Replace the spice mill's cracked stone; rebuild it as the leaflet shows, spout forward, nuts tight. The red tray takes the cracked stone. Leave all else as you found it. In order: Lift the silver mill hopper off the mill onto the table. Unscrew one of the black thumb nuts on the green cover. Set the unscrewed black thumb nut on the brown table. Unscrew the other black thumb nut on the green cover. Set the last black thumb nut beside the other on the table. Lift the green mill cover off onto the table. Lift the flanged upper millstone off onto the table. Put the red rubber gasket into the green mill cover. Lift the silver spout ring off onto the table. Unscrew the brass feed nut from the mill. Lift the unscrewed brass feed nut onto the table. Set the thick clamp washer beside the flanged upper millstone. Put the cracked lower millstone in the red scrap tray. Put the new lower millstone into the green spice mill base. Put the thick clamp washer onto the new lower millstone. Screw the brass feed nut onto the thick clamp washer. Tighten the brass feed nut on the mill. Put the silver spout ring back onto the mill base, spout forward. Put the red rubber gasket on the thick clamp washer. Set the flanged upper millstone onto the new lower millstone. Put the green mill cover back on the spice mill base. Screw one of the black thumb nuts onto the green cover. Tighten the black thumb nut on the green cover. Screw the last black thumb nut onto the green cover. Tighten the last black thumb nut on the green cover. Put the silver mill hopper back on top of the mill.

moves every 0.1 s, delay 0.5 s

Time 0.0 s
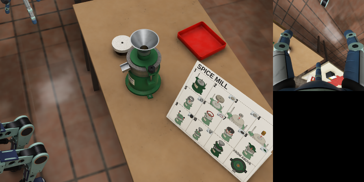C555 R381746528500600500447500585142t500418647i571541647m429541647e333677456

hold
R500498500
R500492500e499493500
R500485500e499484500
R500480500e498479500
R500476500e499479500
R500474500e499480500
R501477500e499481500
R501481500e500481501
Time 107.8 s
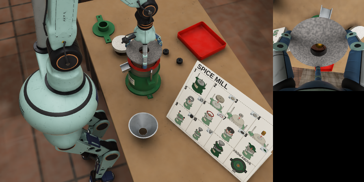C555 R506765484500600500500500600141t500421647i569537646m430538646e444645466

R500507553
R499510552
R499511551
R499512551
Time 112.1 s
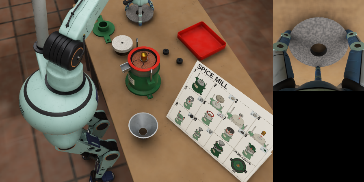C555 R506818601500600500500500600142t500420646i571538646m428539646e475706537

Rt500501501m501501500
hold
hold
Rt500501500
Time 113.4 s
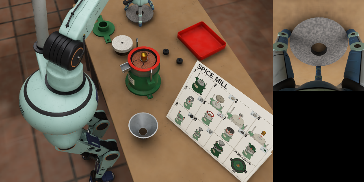C555 R506816601500600500500500600142t500414644i575543644m425543644e474705536

R501466459499502501500
R501469457499502501500
R501471455499503500500
R501473454499503500500
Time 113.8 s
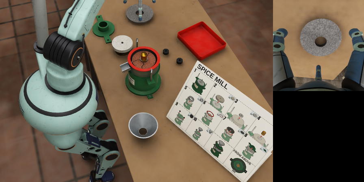C555 R506802597500600501501499600142t500409641i579545641m421545641e473693531

R502474452499502500500
R502476452499502501500
R501477450499503501500
R501478450499503500500
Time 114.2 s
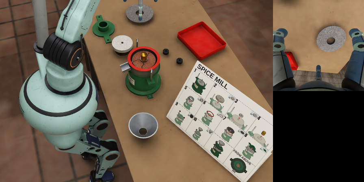C555 R506787579500600501504499600142t500409641i579545641m421546641e471674516

R501480450499503500500
R501481449498503500500
R502482450498503500500
R502483449499502501500
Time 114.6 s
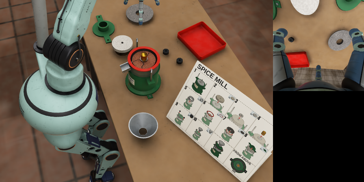C555 R506775559500600501508499600142t500409641i579545641m421546641e467661500

R501485448499502501500
R501487447499503500500
R502489447499503500500
R502493447499503500500
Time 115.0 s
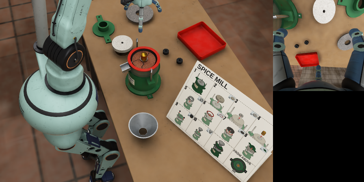C555 R506766537501600501512499599142t500409641i579545641m421546641e460652484

R502498448499503500500
R501507453498503500500
R501514461
R501516476499501500500
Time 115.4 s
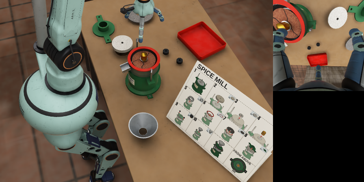C555 R506759514500600501516499599142t500409641i579545641m421546641e450646471

R501515490
R501509497
hold
hold
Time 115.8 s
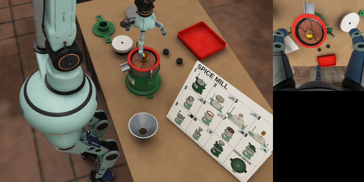C555 R506759492500600501520499598142t500409641i579545641m421546641e442644465

hold
hold
R500508498
R499517497
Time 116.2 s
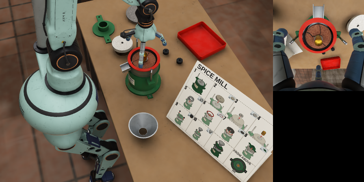C555 R507765485500600501521499598142t500409641i579545641m421546641e444645466

R499523498
R500525500
R500521500
R500514500
R499507500
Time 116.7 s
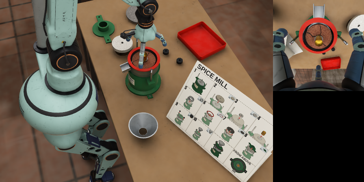C555 R507766485500600500521500598142t500409641i579545641m421546641e445645466

hold
hold
hold
Rt500513506i490494506m509495506
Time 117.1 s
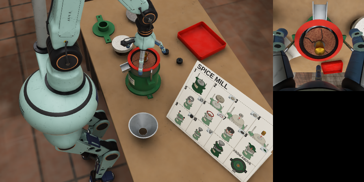C555 R507776485500600500521500598142t500409641i579545641m421546641e453647468

hold
Ri490494504m509495504
Rt500505501i493496501m510494502
Rm505497500
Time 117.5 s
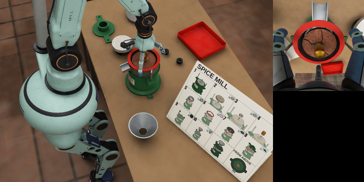C555 R506778485500600500521500598142t500409641i579545641m421546641e454647469

Rt500503500i500501500m501500500
Rt500496499i496498501m503498501
Rt500497500i491495503m509495503
Rt500499501i490494503m510494503
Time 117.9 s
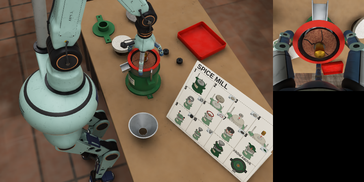C555 R506778485500600500521500598142t500421647i568539647m431540646e454647469

Rt500506503i488494502m512494502
hold
hold
R501491500
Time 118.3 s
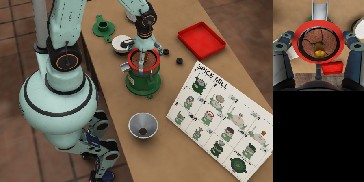C555 R506778485500600500521500598139t500421646i566538646m433538646e454647469

R501480500
R500473500
R499470501
R496469507
